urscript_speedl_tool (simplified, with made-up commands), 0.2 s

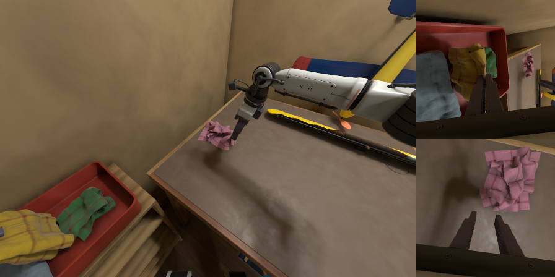R 121 405 434, -17 98 11, 53 0 85, 40. L -481 376 63, 44 64 63, 36 -77 53, 4. Base. Head 0 45. Camera 1307, 0 71 71, 100 0 0

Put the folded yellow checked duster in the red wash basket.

right: speedl(in_tool([0.000, 0.000, 0.000, 0.00, 0.00, 0.00]), a=5)
right: rq_move(176)
left: speedl(in_tool([0.004, -0.104, -0.023, 0.00, 0.00, 0.00]), a=5)
left: rq_move(253)
set_base([0.000, 0.000, 0.00])
set_head([0.00, 0.00])
